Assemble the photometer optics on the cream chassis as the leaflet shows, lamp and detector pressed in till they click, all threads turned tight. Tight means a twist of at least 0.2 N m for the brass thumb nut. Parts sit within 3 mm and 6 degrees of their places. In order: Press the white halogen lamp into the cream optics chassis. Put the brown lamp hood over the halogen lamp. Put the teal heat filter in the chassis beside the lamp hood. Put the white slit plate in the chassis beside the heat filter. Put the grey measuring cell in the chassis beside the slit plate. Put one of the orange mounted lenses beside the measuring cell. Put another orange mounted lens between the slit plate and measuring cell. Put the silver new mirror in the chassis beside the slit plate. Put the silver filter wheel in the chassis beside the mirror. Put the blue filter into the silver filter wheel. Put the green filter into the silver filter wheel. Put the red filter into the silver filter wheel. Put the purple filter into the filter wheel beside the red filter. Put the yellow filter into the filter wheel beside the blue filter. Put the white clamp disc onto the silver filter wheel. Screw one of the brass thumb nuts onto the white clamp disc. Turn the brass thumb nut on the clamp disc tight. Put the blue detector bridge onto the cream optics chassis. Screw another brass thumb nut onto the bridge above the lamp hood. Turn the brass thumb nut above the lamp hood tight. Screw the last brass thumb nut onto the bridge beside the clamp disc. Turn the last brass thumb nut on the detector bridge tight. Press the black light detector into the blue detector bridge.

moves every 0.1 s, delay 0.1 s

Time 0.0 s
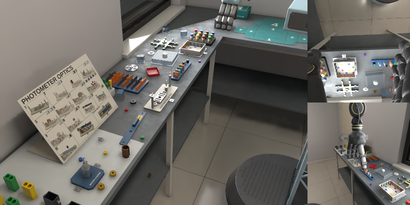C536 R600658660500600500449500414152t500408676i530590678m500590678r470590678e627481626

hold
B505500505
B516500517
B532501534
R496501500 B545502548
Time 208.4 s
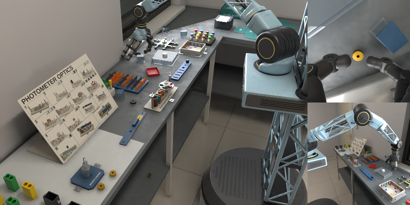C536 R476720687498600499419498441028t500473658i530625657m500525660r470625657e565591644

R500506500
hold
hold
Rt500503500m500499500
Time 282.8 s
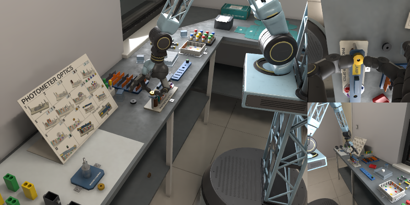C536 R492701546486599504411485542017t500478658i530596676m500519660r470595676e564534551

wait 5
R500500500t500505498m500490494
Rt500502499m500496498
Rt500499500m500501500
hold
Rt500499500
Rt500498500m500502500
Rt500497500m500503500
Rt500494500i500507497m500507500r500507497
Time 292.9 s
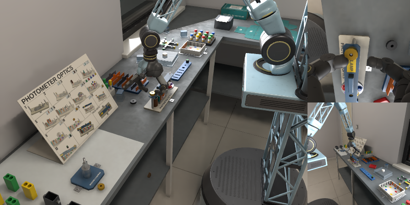C536 R491703550500600499409501542035t500468658i530625657m500526659r470624657e557539561

R484500477t500504499m500501500
R503500481t500505499
R527499486t500505499
R526499500t500502499
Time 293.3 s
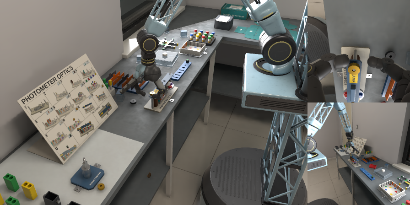C536 R490703541500600500409500542033t500470658i530625657m500527660r470624657e555540556

R511500515t500500499
R510501523t500499500m500498500
R516500522m500496499
R500500517m500494499
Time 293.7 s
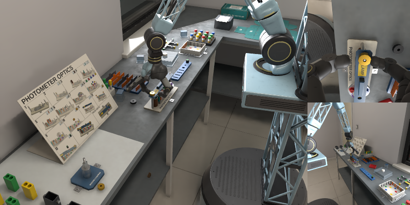C536 R495703546499600500409499542037t500471657i530625657m500532661r470624657e559537557

R477501513m500493498
R476501503m500498499
R489500493
R494498486m500501500
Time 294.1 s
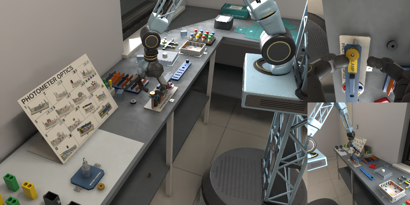C536 R491703550500600499409500542033t500469658i530625657m500526660r470624657e557539560

R491500485t500502500
R487500487
R488500489t500505499
R505500488
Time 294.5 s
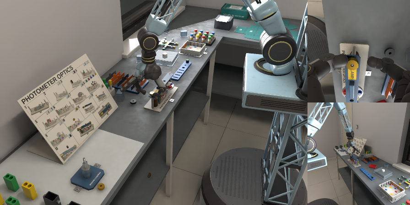C536 R488703544499600500409500542036t500467659i530625657m500527660r470624657e556540557

R523500489t500505498
R523499497t500502499
R511500507t500499500
R505501514
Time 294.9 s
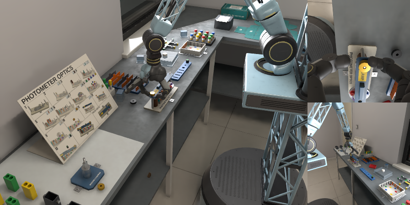C536 R494703542499600500409499542032t500472657i530625657m500528660r470624657e558538554

R509500515m500498500
R513500513
R512501512m500494499
R495500512m500493498
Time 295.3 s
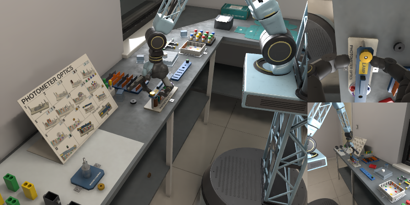C536 R497703547499600499409500542037t500471658i530625657m500532661r470624657e560537557

R477500511m500493498e489508511
R477501503m500498499
R489501493m500501500
R494498486
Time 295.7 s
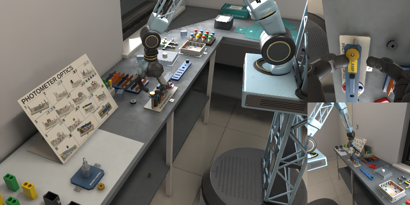C536 R491703550500600499409500542032t500469658i530625657m500525660r470624657e557539560

R491500485
R487500487t500503499
R488500488t500505499
R505500488
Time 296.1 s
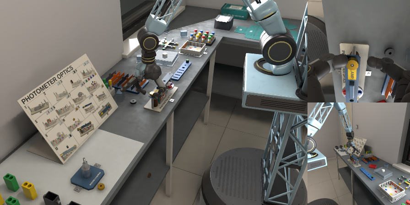C536 R488703544499600500409500542035t500467659i530625657m500526660r470624657e555540558

R523500489t500505498
R523499497t500502499
R511500508t500499500
R505501514
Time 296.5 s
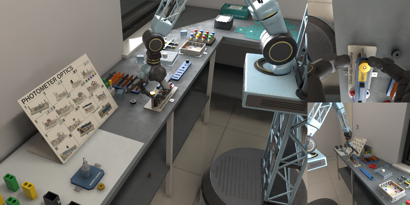C536 R494703542499600500409499542032t500472657i530625657m500528660r470624657e558538555

R509500515
R513500513
R513501511m500495499
R501500508m500493498
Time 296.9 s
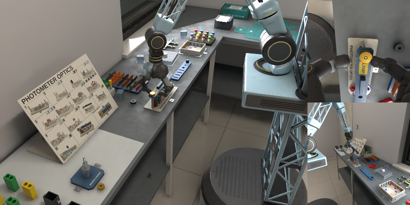C536 R497703547499600499409500542038t500471658i530625657m500532661r470624657e560537558

R487500503500499500500t500502500m500498498
R483500496500493500500i500499501m500498499
R489500491500486500500t500504499i500496503m500496498r500495504
R496499492500481500500t500499500i500500499m500499500r500501500
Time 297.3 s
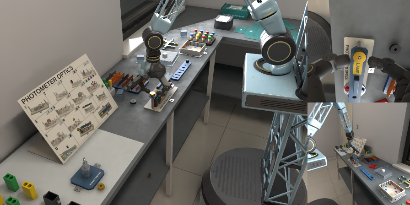C536 R493703547500600499407500536032t500472658i530624657m500527659r470624657e558538559

R498500497500480500500t500499500i500501499r500501499
R499500500500482500500t500501500i500500501m500497500r500500501
R500500500500484501500t500501500i500501499m500500501r500501499
R501500499500488501500i500499500m500498500
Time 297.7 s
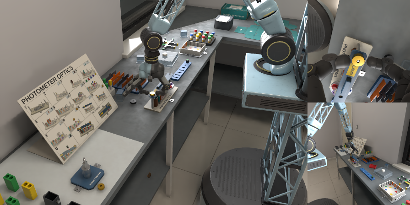C536 R492703546500600499400500509029t500473658i530624657m500525659r470624658e557539561

R501500500500492500500i500502498m500500501
R500500500
R500500500500499500500i500505496
Ri500505496
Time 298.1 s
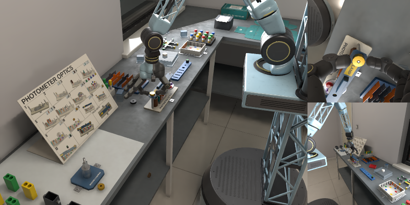C536 R492703546499600499400499499028t500473658i530621660m500524660r470624657e558539563

Ri500503497
Ri500501499
Ri500501499
R500500501t500502500m500498500
Rt500505500m500495500
Rm500495500
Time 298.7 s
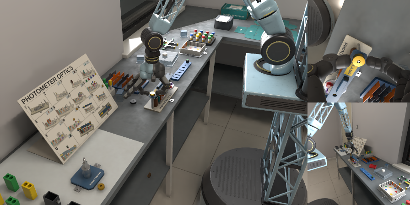C536 R492703546499600499400499499026t500474658i530623658m500524660r470624657e558539563

Rt500504500m500495500
Rt500502498i500501499m500494497r500499501
Rt500509495i500498502m500482490r500495504
Rt500516490i500494505m500472482r500493506
Rt500518489i500491507m500470480r500492506
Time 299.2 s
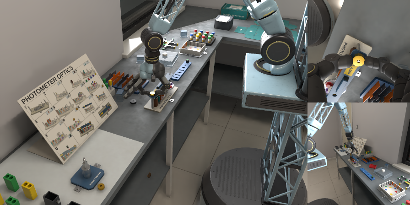C536 R492703546499600499400499499020t500477657i530622659m500520660r470623658e558539563

R500499500500501500500t500519490i500491507m500470481r500492506
R500499500500506500500i500494504r500492506
R500499500500511500500i500497502r500492505
R500499500500515500500r500492505
